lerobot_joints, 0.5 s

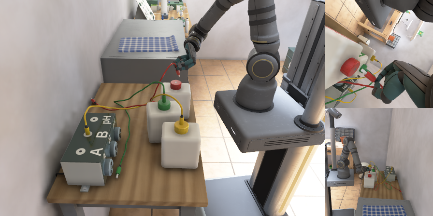R joints 29 10 -28 133 63 97 137, 347 -83 209, 88 34 -35, -34 94 4, 0, tips 14 31 91, 16 44 92, 5 38 53. Torso joints 529. Base. Camera 522 714 591, -13 -81 -57, -99 15 1
{"j1.pos": 29.4, "j2.pos": 9.7, "j3.pos": -27.5, "j4.pos": 132.6, "j5.pos": 63.3, "j6.pos": 96.9, "j7.pos": 137.1, "grip.pos": 0, "thumb_x.pos": 13.5, "thumb_y.pos": 30.7, "thumb_z.pos": 90.7, "index_x.pos": 15.7, "index_y.pos": 44.2, "index_z.pos": 92.3, "middle_x.pos": 5.3, "middle_y.pos": 37.6, "middle_z.pos": 52.8, "t1.pos": 528.7, "forward.pos": 0.0, "left.pos": 0.0, "turn_left.pos": 0.0}

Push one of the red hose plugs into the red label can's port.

{"j1.pos": 31.2, "j2.pos": 14.0, "j3.pos": -27.1, "j4.pos": 133.7, "j5.pos": 68.0, "j6.pos": 101.2, "j7.pos": 131.1, "grip.pos": 0, "thumb_x.pos": 15.4, "thumb_y.pos": 37.3, "thumb_z.pos": 87.8, "index_x.pos": 17.0, "index_y.pos": 37.5, "index_z.pos": 88.3, "middle_x.pos": 5.3, "middle_y.pos": 37.7, "middle_z.pos": 52.7, "t1.pos": 528.7, "forward.pos": 0.0, "left.pos": 0.0, "turn_left.pos": 0.0}
